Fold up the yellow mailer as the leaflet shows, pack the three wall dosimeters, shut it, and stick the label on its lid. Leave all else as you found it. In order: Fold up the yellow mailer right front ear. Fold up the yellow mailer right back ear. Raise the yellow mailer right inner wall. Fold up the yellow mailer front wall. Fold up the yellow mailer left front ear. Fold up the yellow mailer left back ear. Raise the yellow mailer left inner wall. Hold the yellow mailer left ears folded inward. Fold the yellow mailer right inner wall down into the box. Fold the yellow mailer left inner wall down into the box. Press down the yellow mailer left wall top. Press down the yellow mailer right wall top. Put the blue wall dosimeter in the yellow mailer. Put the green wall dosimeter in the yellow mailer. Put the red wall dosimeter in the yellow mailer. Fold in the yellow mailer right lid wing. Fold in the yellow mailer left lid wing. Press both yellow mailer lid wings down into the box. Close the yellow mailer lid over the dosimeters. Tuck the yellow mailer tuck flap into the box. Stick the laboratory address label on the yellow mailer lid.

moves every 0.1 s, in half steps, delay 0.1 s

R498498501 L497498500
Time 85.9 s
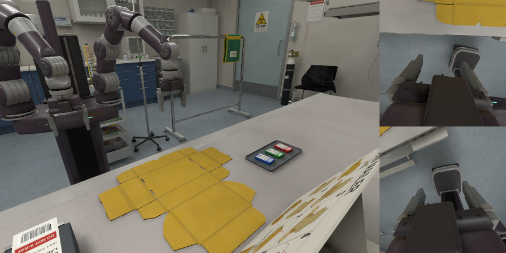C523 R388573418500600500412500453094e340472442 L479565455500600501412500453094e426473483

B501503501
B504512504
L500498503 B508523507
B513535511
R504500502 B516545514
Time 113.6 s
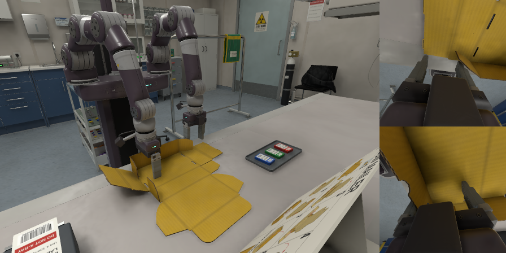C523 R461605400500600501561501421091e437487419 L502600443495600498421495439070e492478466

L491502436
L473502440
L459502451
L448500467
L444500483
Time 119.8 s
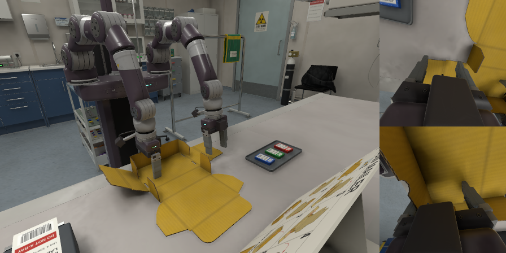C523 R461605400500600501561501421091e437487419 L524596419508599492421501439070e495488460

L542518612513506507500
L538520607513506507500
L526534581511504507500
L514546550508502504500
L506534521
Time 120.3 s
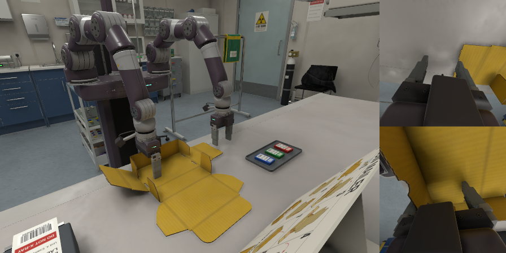C523 R461605400500600501561501421091e437487419 L533604445501600501418501443070e508488471

L502514506503500500500
L502502499
hold
hold
L499506496
L496510495
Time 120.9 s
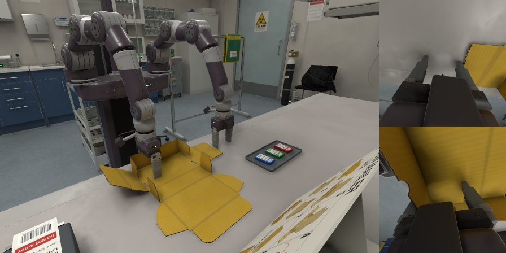C523 R461605400500600501561501421091e437487419 L533606446501600502418502443070e508489471

L491508492
L487504487
L491502489496500498500
L495502494493500495500
L498500494485500487500
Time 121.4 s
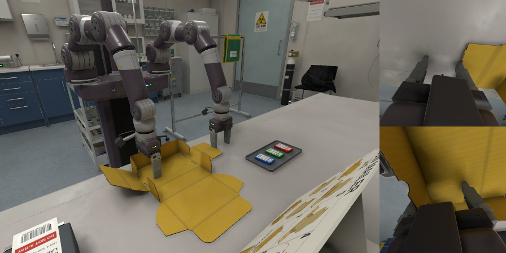C523 R461605400500600501561501421091e437487419 L531607445502600501418502443069e507490470

L498496497476500483500
L496494498483494488500
L492490499493488498500
L489474496
L488454491
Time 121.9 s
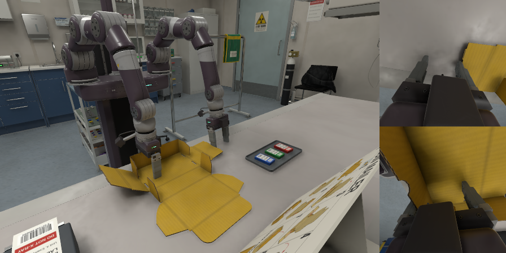C523 R461605400500600501561501421091e437487419 L531605445512599488422502437069e505484472

L481432482501500502500
L470420475
L458418462
L445424452
L434436442
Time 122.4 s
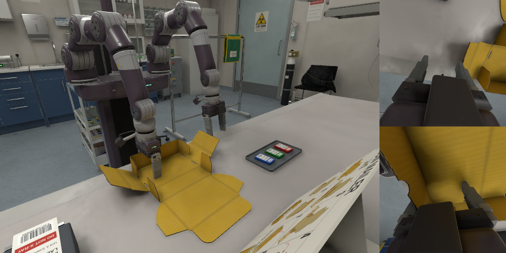C523 R461605400500600501561501421091e437487419 L525588441512599488422502437070e497471474

L424452435
L420472431
L428490437
L472496474
L521494511500502503500
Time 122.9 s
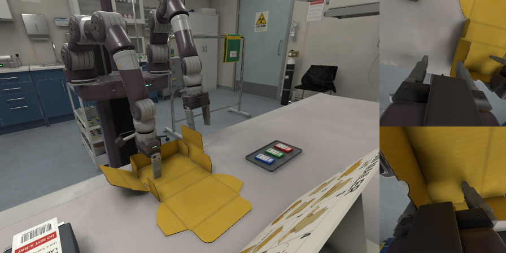C523 R461605400500600501561501421091e437487420 L505576425512599489422503437070e482464469

L549484527500510503500
L552478518504520502500
L533488487508538501500
L512504457511554501500
L501510443512562503500
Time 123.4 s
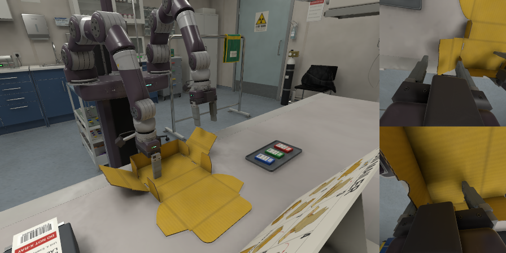C523 R461605400500600501561501421091e437487419 L514573427508599490411503455070e488465470

L500512442511562504500
L500514444510562503500
L498516448507564499500
L496518452504564499500
L495520455504564499500
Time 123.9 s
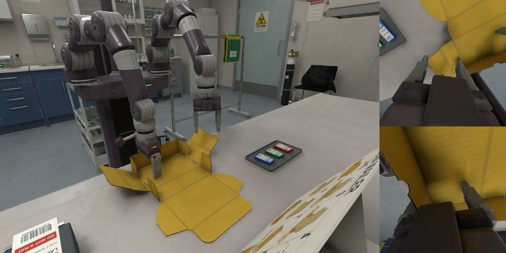C523 R461605400500600501561501421091e437487420 L513576413503600497401503511070e489476461

L498522458502564499500
L496522460500564497500
L495522461500562497500
L498526461502560499500
L499544470502548499500
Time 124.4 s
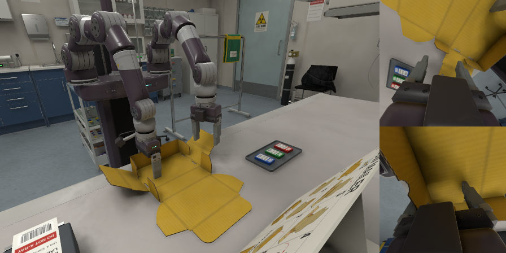C523 R461605400500600501561501421091e437487420 L512581403502600498420503560070e488484456

L498558478500534500500
L499544488499518498500
L501518494
hold
hold
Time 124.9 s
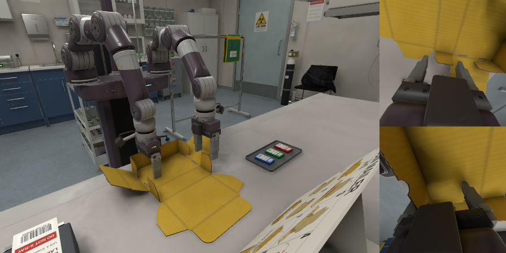C523 R461605400500600501561501421091e437487420 L511590399502600498439503579070e488495453

hold
hold
L503502498
L503504498
hold
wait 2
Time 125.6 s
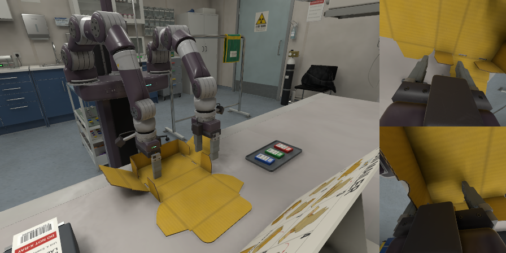C523 R461605400500600501561501421091e437487419 L511590399502600497439504579070e488495453

L503524498
L503546498
L501556502
L498546504
L495530507
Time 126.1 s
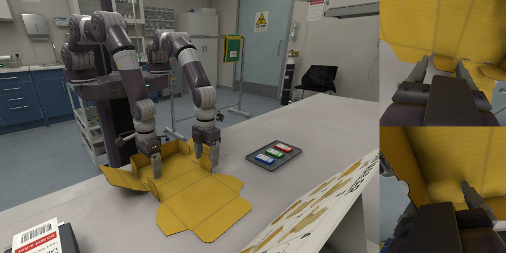C523 R461605400500600501561501421091e437487420 L511600399502600498439503579070e489503452

L492512509
L490500510
L492492509
L491488512502500503500
L488484517
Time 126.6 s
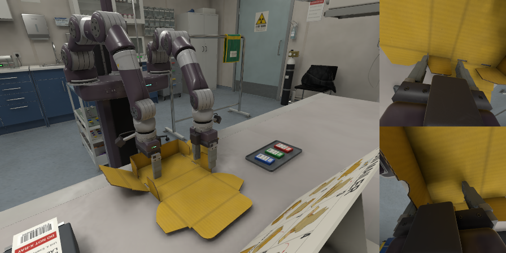C523 R461605400500600501561501421091e437487420 L510600401503600497439505579071e488500452

L481480525507500505500
L473480531511500507500
L468484537515500509500
L465490543516500510500
L463498544513500510500
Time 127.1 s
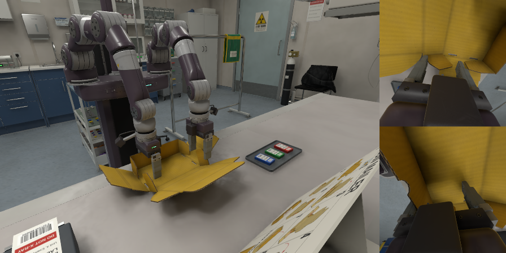C523 R461605400500600501561501421091e437487419 L505593406500600500439500579072e486491454

L465506543513500510500
L466514542
L470520539
L475524530
L483526521
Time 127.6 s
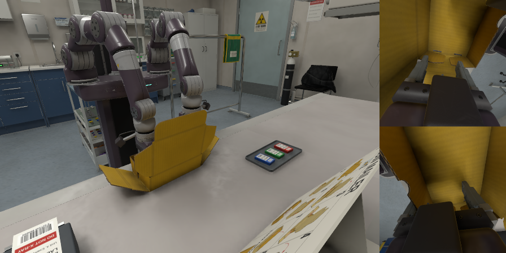C523 R461605400500600501561501421091e437488419 L498591415497600504439495579070e484484456

L490532513500502500500
L495536507495502497500
hold
hold
L493534511502500503500
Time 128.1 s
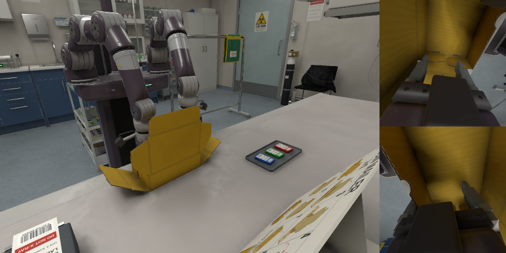C523 R461605400500600501561501421091e437488419 L497592416500600500439500579069e482482457

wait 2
R497512505
R495492504
R490466503
R489440499
R483424495
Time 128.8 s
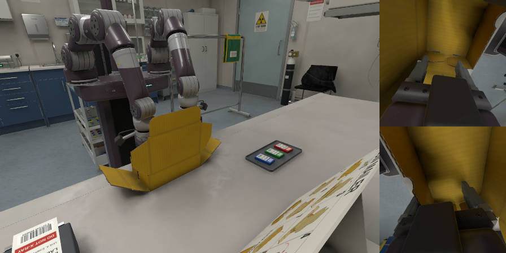C523 R460601400499600502561503421090e435482420 L497592416500600500439500579069e482481457

R475420487501502502500
R463426466501510502500
R450438445503524500500
R445466439507546499500
R445492439507566499500
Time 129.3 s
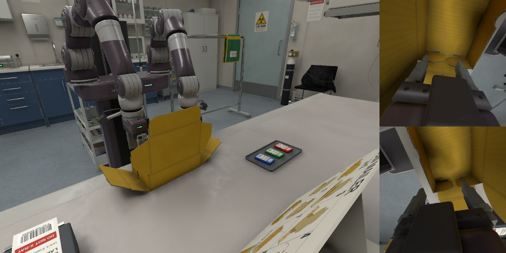C523 R452583393499600503554503416090e426469420 L497592416500600500439500579069e482481457

R447504440507576499500
R449506441506578498500
R449506441508576497500
R447506442508576497500
R449506441506578498500
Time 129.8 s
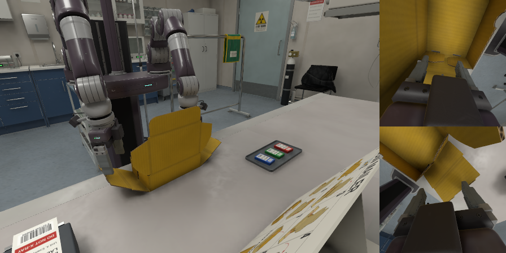C523 R438583378506599509491510401090e414471409 L497592416500600500439500579069e482481457

R449506441506578498500
R450506440506576498500
R453510443507572499500
R469526463504550499500
R486540485502524499500
